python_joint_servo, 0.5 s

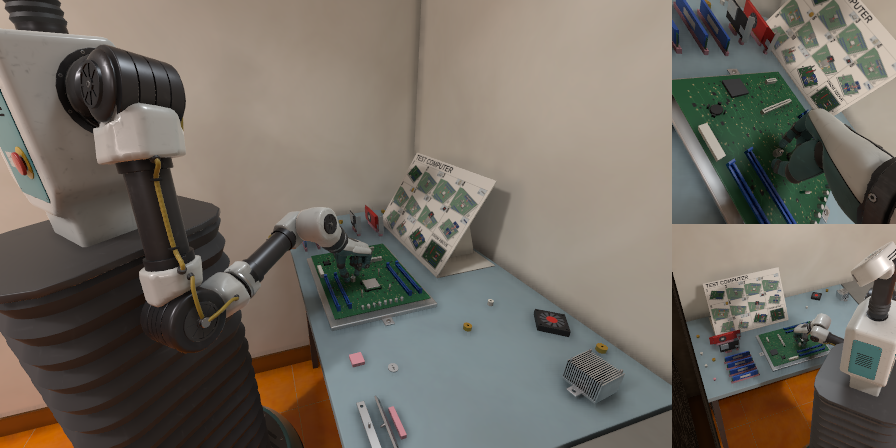R joints -14 9 116 -4 -64 20, 376 -295 46, 4 -1 -100, 97 -25 4, 11, tips 15 27 125, 16 63 126, 7 45 63, -10 43 56, -22 41 51. Torso joints 424. Base. Camera -224 -666 510, 75 52 -41, 55 -84 -6
arm.servo_j([-0.245, 0.165, 2.022, -0.069, -1.115, 0.353])
arm.gripper.move(0.011)
arm.move_thumb(0.015, 0.027, 0.125)
arm.move_index(0.016, 0.063, 0.126)
arm.move_middle(0.007, 0.045, 0.063)
arm.move_ring(-0.010, 0.043, 0.056)
arm.move_little(-0.022, 0.041, 0.051)
torso.move(0.424)
base.move(0.000, 0.000, 0.000)

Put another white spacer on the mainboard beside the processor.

arm.servo_j([-0.186, 0.468, 1.973, 0.094, -1.150, 0.587])
arm.move_index(0.015, 0.065, 0.126)
arm.move_middle(0.006, 0.043, 0.073)
arm.move_ring(-0.010, 0.041, 0.064)
arm.move_little(-0.021, 0.039, 0.057)
